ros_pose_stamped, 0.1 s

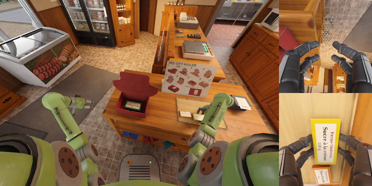R 419 -504 880, 0 1 -100, -99 17 1, 52, tips 18 -33 146, 18 35 146, -18 34 146, -18 -34 146. L 477 380 1000, 47 -15 -87, 23 97 -5, 30, tips 18 23 147, 18 -23 147, -18 -23 147, -18 23 147. Base. Head 0 52. Camera 108 0 1599, 62 0 -79, 0 -100 0
right_pose: {position: {x: 0.4195, y: -0.5035, z: 0.8800}, orientation: {x: -0.644, y: 0.765, z: 0.004, w: 0.000}}
right_gripper: {position: 0.0525}
right_thumb: {thumb_x: 0.0184, thumb_y: -0.0334, thumb_z: 0.1464}
right_index: {index_x: 0.0184, index_y: 0.0351, index_z: 0.1461}
right_middle: {middle_x: -0.0184, middle_y: 0.0341, middle_z: 0.1463}
right_ring: {ring_x: -0.0184, ring_y: -0.0344, ring_z: 0.1460}
left_pose: {position: {x: 0.4771, y: 0.3798, z: 0.9999}, orientation: {x: 0.106, y: 0.961, z: -0.051, w: 0.248}}
left_gripper: {position: 0.0298}
left_thumb: {thumb_x: 0.0182, thumb_y: 0.0229, thumb_z: 0.1469}
left_index: {index_x: 0.0184, index_y: -0.0228, index_z: 0.1465}
left_middle: {middle_x: -0.0184, middle_y: -0.0227, middle_z: 0.1465}
left_ring: {ring_x: -0.0184, ring_y: 0.0228, ring_z: 0.1466}
base: {forward: 0.0000, left: 0.0000, turn_left: 0.000}
head: {pan: 0.000, tilt: 0.902}

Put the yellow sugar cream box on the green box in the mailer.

right_pose: {position: {x: 0.4202, y: -0.4947, z: 0.9159}, orientation: {x: -0.644, y: 0.765, z: 0.006, w: -0.021}}
right_gripper: {position: 0.0376}
right_thumb: {thumb_x: 0.0184, thumb_y: -0.0247, thumb_z: 0.1450}
right_index: {index_x: 0.0184, index_y: 0.0221, index_z: 0.1441}
right_middle: {middle_x: -0.0184, middle_y: 0.0211, middle_z: 0.1442}
right_ring: {ring_x: -0.0184, ring_y: -0.0218, ring_z: 0.1439}
left_pose: {position: {x: 0.4772, y: 0.3792, z: 1.0001}, orientation: {x: 0.106, y: 0.961, z: -0.052, w: 0.249}}
left_gripper: {position: 0.0296}
left_thumb: {thumb_x: 0.0182, thumb_y: 0.0230, thumb_z: 0.1469}
left_index: {index_x: 0.0184, index_y: -0.0234, index_z: 0.1466}
left_middle: {middle_x: -0.0184, middle_y: -0.0230, middle_z: 0.1469}
left_ring: {ring_x: -0.0184, ring_y: 0.0234, ring_z: 0.1467}
